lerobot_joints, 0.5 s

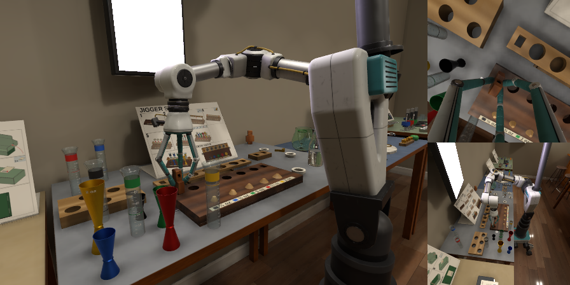R joints 114 0 -103 89 -73 74 3, 427 197 59, 0 6 -100, -13 -99 -6, 13, tips 0 -18 199, 6 8 197, -6 8 197. Torso joints 249. Base. Camera -101 549 308, 71 -67 -21, -69 -72 -3
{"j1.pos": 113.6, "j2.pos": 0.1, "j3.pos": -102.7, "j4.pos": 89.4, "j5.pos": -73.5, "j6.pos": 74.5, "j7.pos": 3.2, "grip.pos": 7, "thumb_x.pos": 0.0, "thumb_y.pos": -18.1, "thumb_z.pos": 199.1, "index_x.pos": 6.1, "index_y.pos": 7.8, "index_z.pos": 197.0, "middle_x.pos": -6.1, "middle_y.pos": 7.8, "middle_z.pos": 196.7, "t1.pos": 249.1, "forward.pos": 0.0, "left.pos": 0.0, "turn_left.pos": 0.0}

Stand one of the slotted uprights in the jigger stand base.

{"j1.pos": 113.3, "j2.pos": 0.1, "j3.pos": -102.9, "j4.pos": 89.5, "j5.pos": -73.8, "j6.pos": 74.1, "j7.pos": 3.3, "grip.pos": 0, "thumb_x.pos": 0.0, "thumb_y.pos": -5.7, "thumb_z.pos": 195.6, "index_x.pos": 0.6, "index_y.pos": 0.3, "index_z.pos": 194.2, "middle_x.pos": -0.6, "middle_y.pos": 0.3, "middle_z.pos": 193.9, "t1.pos": 249.1, "forward.pos": 0.0, "left.pos": -0.1, "turn_left.pos": 0.0}
